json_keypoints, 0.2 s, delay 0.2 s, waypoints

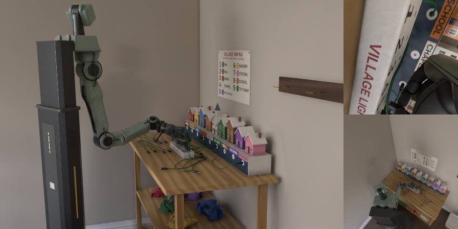R 526 -302 63, -33 -88 -34, 94 -34 -3, 0, tips 23 42 129, 25 65 131, 8 54 76, -14 52 67. Base. Camera -1096 -1793 613, 70 69 -17, 70 -71 -2
{"arm": {"points": [564.7, -196.3, 103.3, 516.2, -298.9, 63.2, 535.0, -305.7, 62.7], "thumb": [22.6, 41.7, 128.8], "index": [24.7, 65.4, 131.2], "middle": [8.4, 54.3, 75.6], "ring": [-13.7, 52.0, 67.3]}, "base": [0.0, 0.0, 0.000]}

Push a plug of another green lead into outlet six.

{"arm": {"points": [564.5, -196.5, 100.0, 516.2, -298.9, 59.2, 535.0, -305.7, 58.7], "thumb": [24.3, 56.8, 121.3], "index": [27.6, 51.5, 122.7], "middle": [8.4, 54.1, 75.2], "ring": [-13.6, 52.0, 67.4]}, "base": [0.2, 0.0, 0.001]}
